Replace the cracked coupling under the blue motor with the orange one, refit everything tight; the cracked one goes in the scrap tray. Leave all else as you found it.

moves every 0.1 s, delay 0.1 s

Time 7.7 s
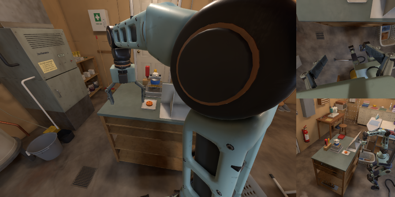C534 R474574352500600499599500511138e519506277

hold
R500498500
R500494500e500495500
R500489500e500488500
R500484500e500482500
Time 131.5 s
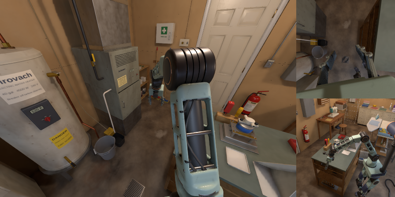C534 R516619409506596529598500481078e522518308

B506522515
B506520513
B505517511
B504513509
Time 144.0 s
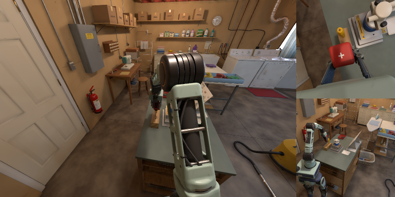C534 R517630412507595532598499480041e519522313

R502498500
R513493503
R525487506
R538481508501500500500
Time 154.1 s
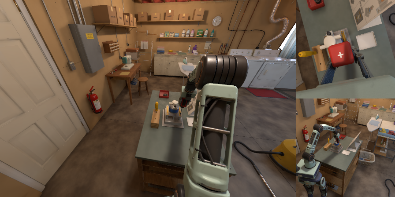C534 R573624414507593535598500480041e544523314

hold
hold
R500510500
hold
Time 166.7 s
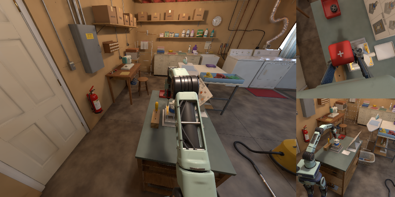C534 R549624447509593536598498480041e533545336

R500511500
hold
R500511500
hold
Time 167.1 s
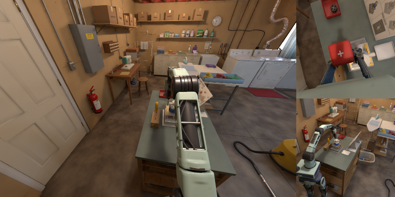C534 R549624447509593536598498480041e533545336

R501512500
hold
hold
hold
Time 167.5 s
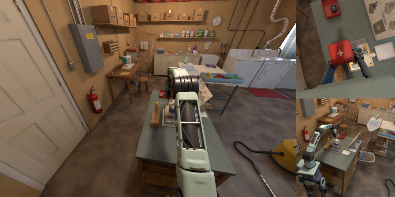C534 R549625447509593536598499480041e533545336

hold
hold
hold
hold
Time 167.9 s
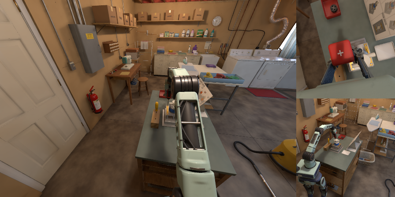C534 R549625447509593536598499480041e533545336

hold
hold
hold
hold
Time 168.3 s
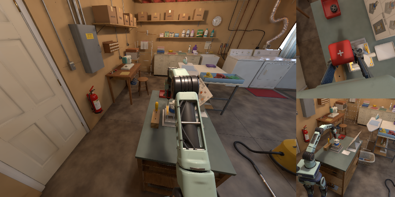C534 R549625447509593536598499480041e533545336

hold
hold
R500509499
hold
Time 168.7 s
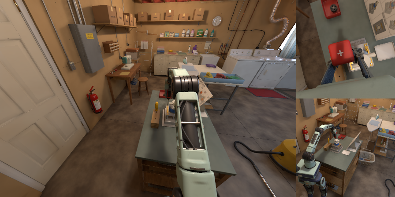C534 R549625447509593536598499480041e533545336

R500509499499500500500
hold
hold
hold
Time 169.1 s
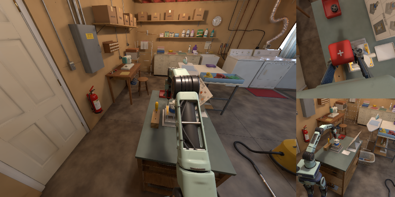C534 R549625447508593537598499482041e533544336

hold
hold
hold
R500505499
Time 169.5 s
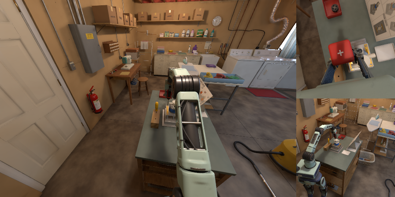C534 R549625447508593537598499483041e534544336

R500502499
R500498499498501500500
R500493499499499500500
R497483496499499500500
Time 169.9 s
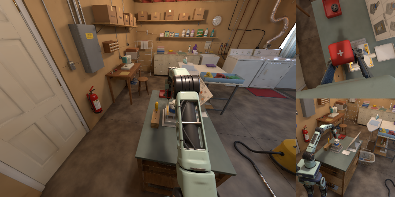C534 R549625447508593536599498483041e534544335

R492474490
R480482478
R469497467500501500500
R464504461
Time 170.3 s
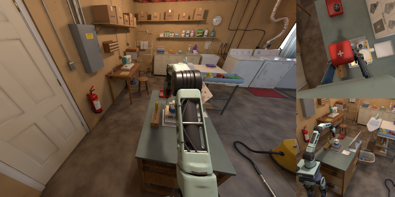C534 R543618440507593536599499483041e531538331

R463507460499502500500
R466511462
R465515462499501501500
R468515465
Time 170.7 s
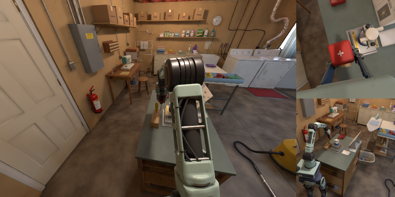C534 R527623423508593536598499481041e523525318

R472517468499502500500
R482518480
R492518492
R499511498
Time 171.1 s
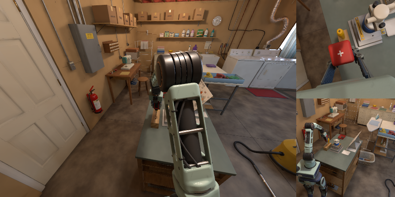C534 R517630412509593535598498479041e517521312

R500503499
hold
hold
R499502500501500500500
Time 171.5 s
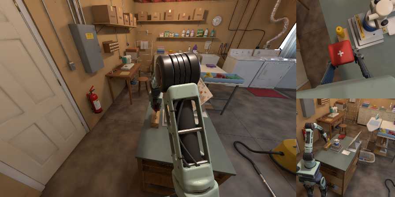C534 R517633412509593535598499479041e516522313

R499505500
R499507499501500500500
R500507499
hold
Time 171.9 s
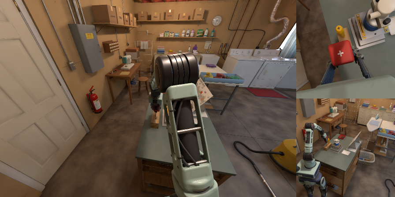C534 R516635412509593536598499479041e515522313

R500501500
hold
hold
R500509499
R500519499
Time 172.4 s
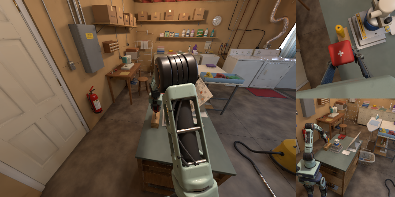C534 R517636412509593536598499479041e515523314

R500525500
R500524500
R500519499
R500512499
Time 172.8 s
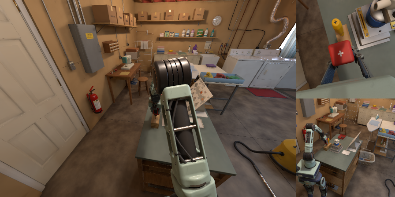C534 R517646412509593536598499479041e514526318

R500505499
hold
hold
R500499500500500500536
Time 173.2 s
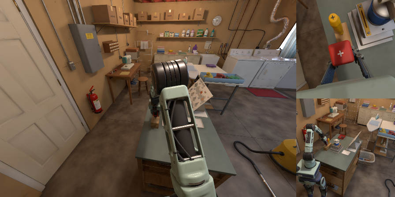C534 R517650412509593536598499479041e513528319

hold
hold
hold
R500501499
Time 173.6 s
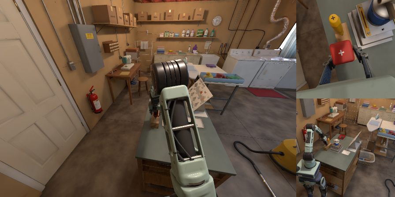C534 R517649412509593536598499479067e513528320

hold
hold
hold
R500489500
R500477500
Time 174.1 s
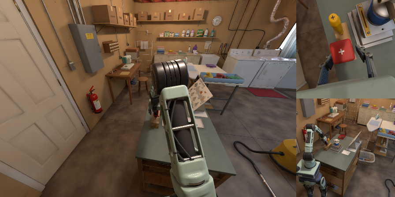C534 R517650412509593536598499479078e513528320

R500464501
R500457501
R500454500
R500455497
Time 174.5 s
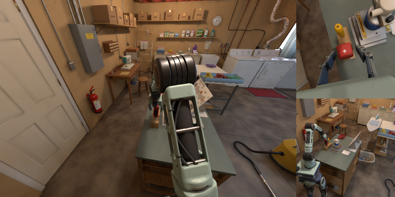C534 R517635412509593536598499479078e515522313

R501460488
R502466480
R502476478
R502487482
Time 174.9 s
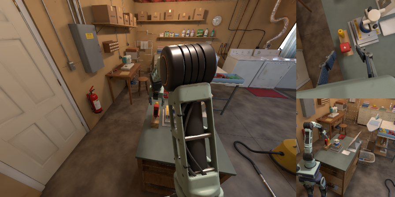C534 R517617407508593536598499479078e518515302

R501495491
hold
hold
hold
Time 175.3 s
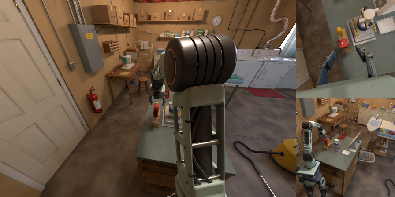C534 R517614402508593536598499479077e519513297

hold
hold
R500500500
hold
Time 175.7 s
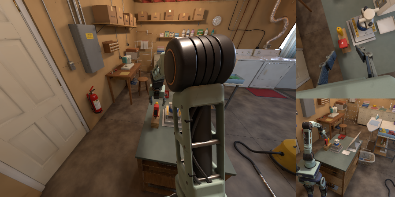C534 R517614402509593536598499479078e519513297

hold
hold
hold
hold
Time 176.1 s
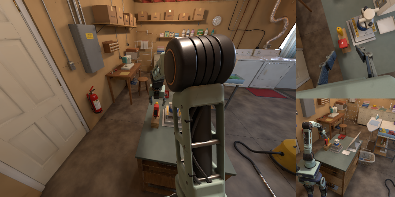C534 R517614402509593536598499479078e519513297

done
